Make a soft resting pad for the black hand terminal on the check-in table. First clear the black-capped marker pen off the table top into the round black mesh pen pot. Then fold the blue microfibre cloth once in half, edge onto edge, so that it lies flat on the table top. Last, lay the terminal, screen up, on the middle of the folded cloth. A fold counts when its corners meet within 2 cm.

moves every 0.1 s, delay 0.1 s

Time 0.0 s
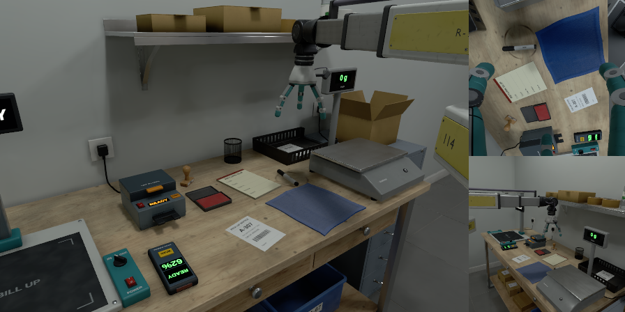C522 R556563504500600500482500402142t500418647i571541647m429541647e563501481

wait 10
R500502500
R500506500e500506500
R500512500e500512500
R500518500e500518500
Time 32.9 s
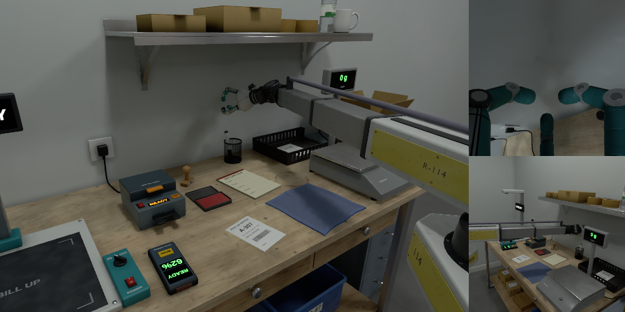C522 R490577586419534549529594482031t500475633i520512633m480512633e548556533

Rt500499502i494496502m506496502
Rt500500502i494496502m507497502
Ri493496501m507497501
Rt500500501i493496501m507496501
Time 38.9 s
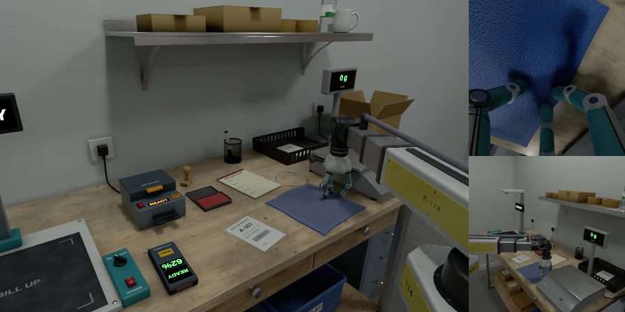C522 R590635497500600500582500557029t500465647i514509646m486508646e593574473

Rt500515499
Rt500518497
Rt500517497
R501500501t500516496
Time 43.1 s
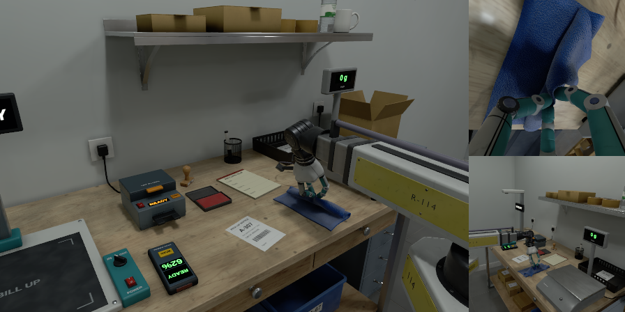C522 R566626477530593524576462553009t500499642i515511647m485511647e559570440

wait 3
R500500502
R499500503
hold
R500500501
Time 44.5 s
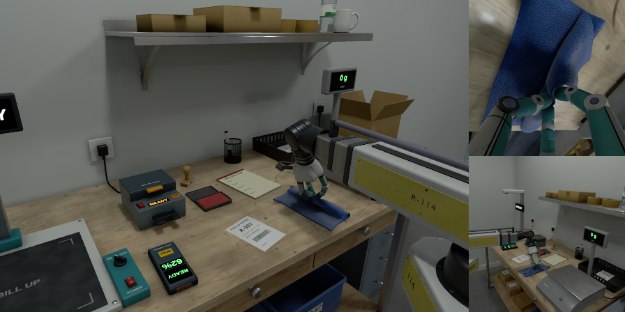C522 R566626478530593524576462552012t500497643i517511647m483511647e559570441

Rt500488501i516508504m484508504
Rt500486501i516509503m484509503
Rt500484503i516509503m484509503
Rt500483503i516509501m484509501
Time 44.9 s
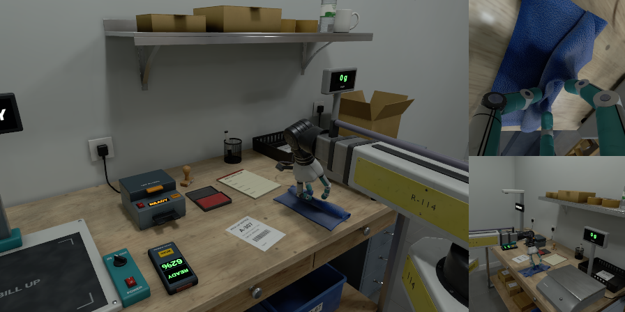C522 R566626478530593524576462553052t500478645i535520650m465520650e559570441

Rt500482502i516509500m484509500
Rt500483501i516509499m483509499
Rt500488500i516509498m483509498
Ri513507498m487507498
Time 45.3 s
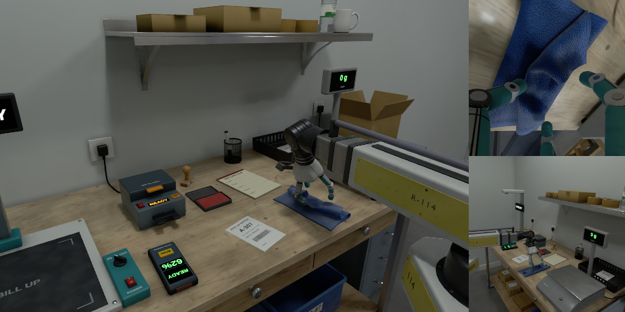C522 R566626478530593524576462553096t500458647i554531650m445531650e559570441

Ri510506498m490506498
Ri508505498m492505498
Rt500499500i506504499m493504499
Rt500488500i505503499m494503499
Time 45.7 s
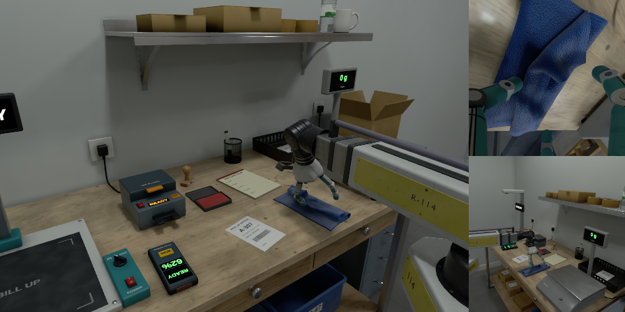C522 R566626478530593524576462553115t500456647i565538648m434538648e559570441

Rt500481500i505503499m495503499
Rt500482499i504502499
Rt500486499
Rt500492500
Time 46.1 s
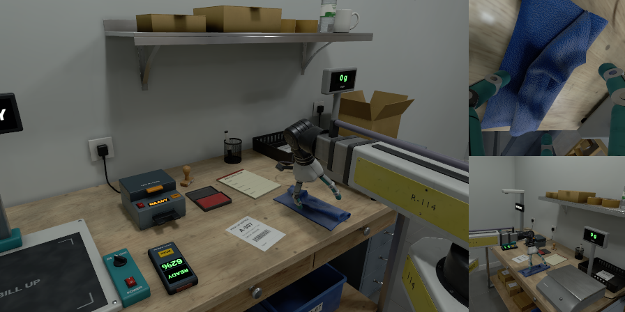C522 R566626478530593524576462553136t500435646i571541647m429541647e559570441

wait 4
Rt500501500
hold
hold
R502500501502499502500
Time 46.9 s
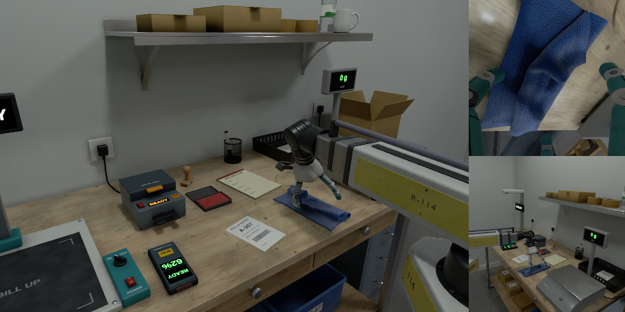C522 R566626478530593524576462553139t500431647i571541647m428541647e559570441

R505500503504498505500
R507502504503497509500
R508504505501497512500
R506506504497498513500
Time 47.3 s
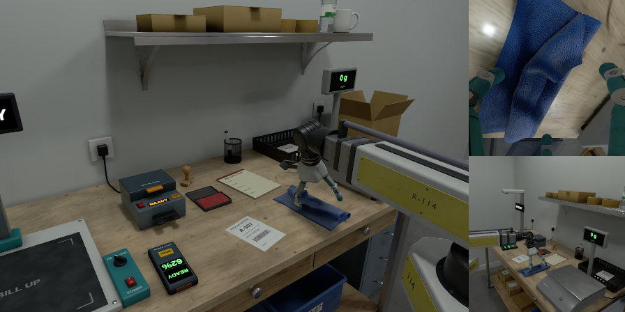C522 R568628479517594528579470554139t500431647i571541647m429541647e567570440

R503506502492499512500
R499506499491500511500
R496504494491500511500
R490502486492500510500
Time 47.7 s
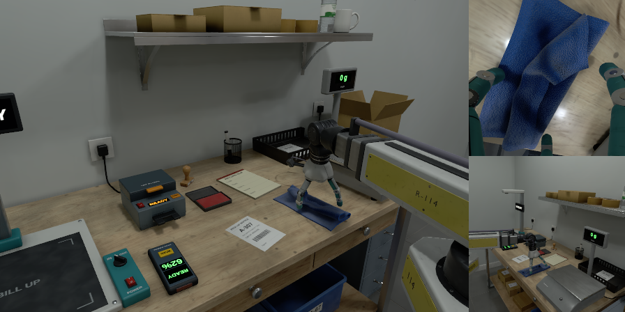C522 R567630478500599517582490557139t500431647i571541647m429541647e575569445

R486501481494500508500
R483501479497500504500
R483500478
R482500478
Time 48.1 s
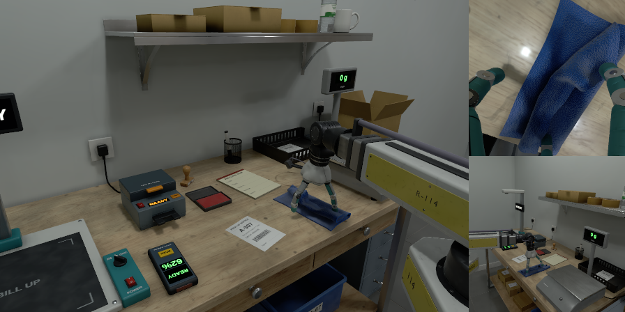C522 R560630470493599511582499557139t500431647i571541647m429541647e573569440

R482500479500500499500
R481500480502500497500
R480500480504500495500
R478499480505500494500
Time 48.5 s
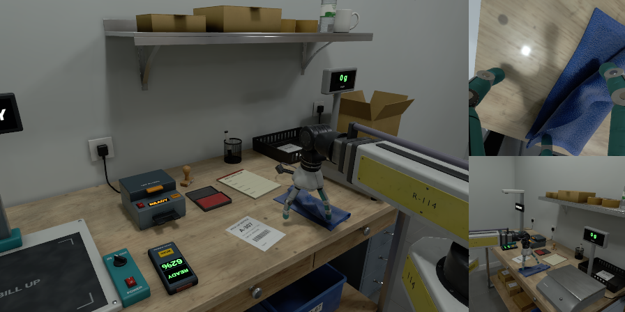C522 R552630461498599514582494557139t500431647i571541647m429541647e565569430

R478498482505500494500
R482498486504500495500
R488498490503500497500
R494499495502500498500
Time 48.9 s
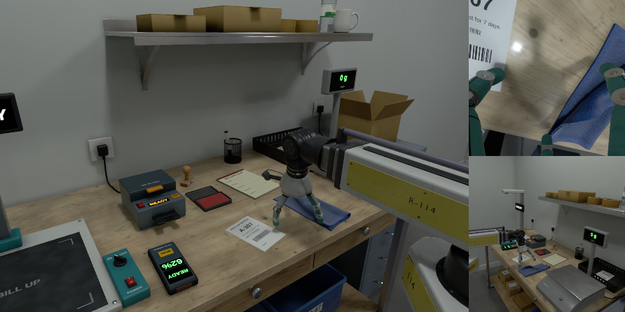C522 R545630454505598521581484556139t500431647i571541647m429541647e556569421

hold
hold
hold
R505500503499500499500
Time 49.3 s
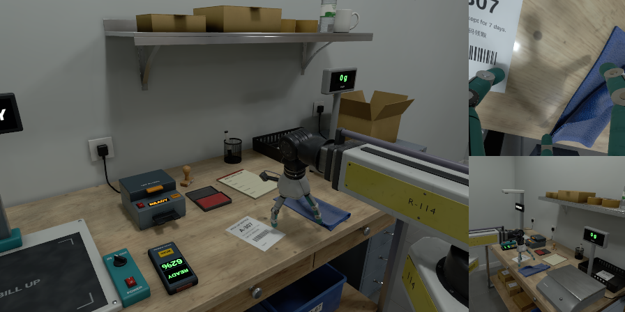C522 R545629454506598521581483556139t500431647i571541647m429541647e555569421

R511500508498501497500
R519500513497502494500
R523499516497502493500
R525499518497501493500
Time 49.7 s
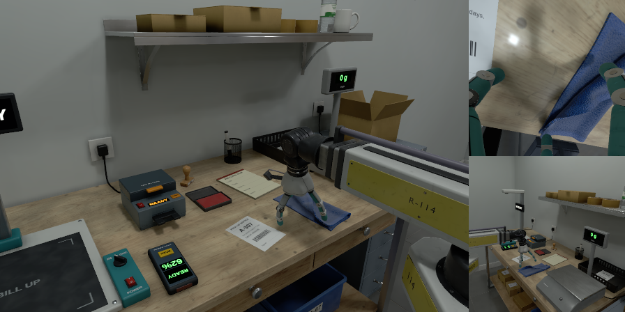C522 R552629459513598517581479555139t500431647i571541647m429541647e557569427

R526498518497501492500
R525498518497502492500
R525498518497502493500
R525498518496502493500
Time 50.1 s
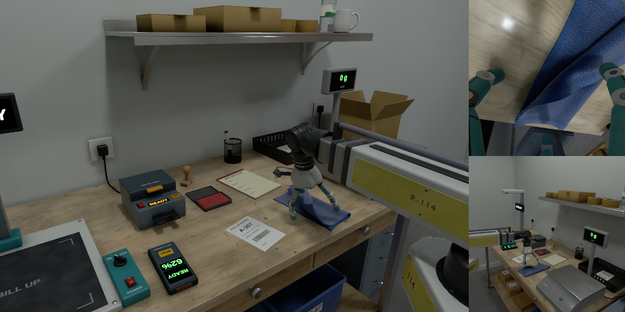C522 R563629467524596512579473555139t500431647i571541647m429541647e560569437

R524498517494502494500
R520502515493501501500
R515505511492500508500
R505505505491500511500
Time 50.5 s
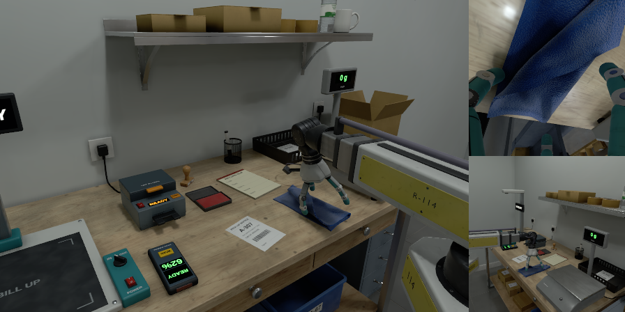C522 R572629473523597502580480556139t500431647i571541647m429541647e567569449

R494504502491500511500
R483502500493500509500
R474501497495500506500
R468500496497500504500
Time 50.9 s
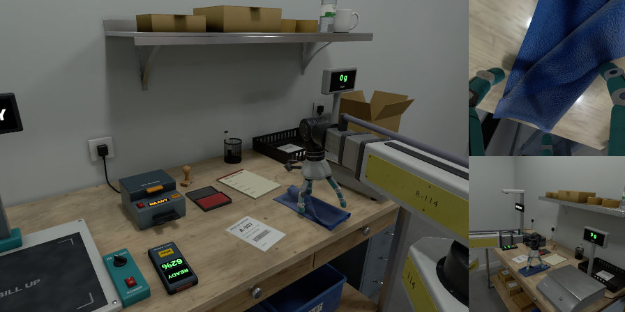C522 R565630472510599491582497557139t500431647i571541647m429541647e568569455

R468500497498500502500
R469500497
R469500496
R470500493501500499500
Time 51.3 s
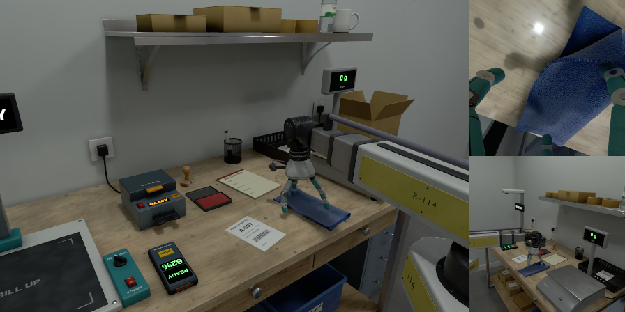C522 R551630471508599489582499557139t500431647i571541647m429541647e557569455

R470500490503500497500
R471499486505500494500
R473499484506500493500
R479499486505500494500
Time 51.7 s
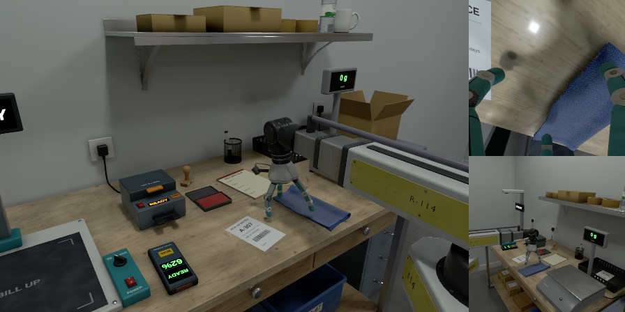C522 R539630465516599496581489557139t500431647i571541647m429541647e543569447

R486499489503500496500
R493499494
hold
hold
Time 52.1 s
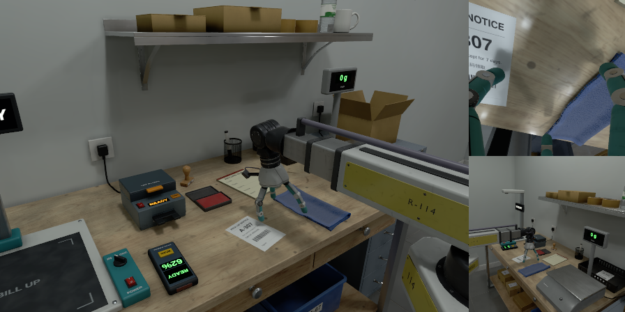C522 R536630462520598499581484557139t500431647i571541647m429541647e538569443

hold
hold
R500495500e500495500
R500488500e500488500
R500484500e499484500
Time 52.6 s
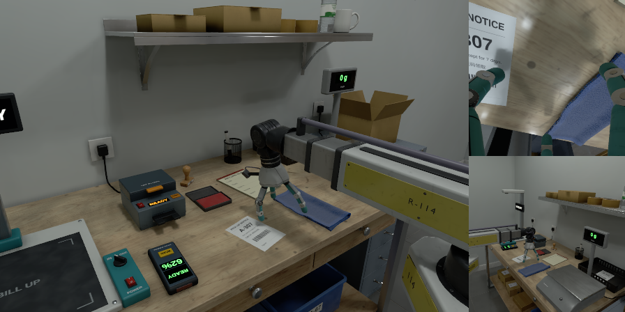C522 R536628462520598499581485557139t500431647i571541647m429541647e538567443

R500487500e500487500
hold
R500499500
hold
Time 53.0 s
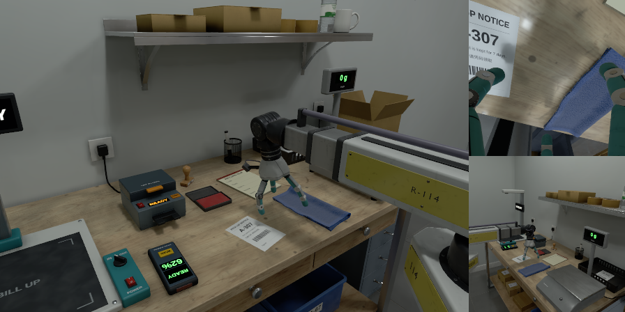C522 R536624462520598499581485557139t500431647i571541647m429541647e538564443

hold
R499500500t500499500m501500500
R494500496t500497500i497498500m504498500
R487500491501501501500t500499500i494496500m507496500
R475500482502501502500i491495500m508495500
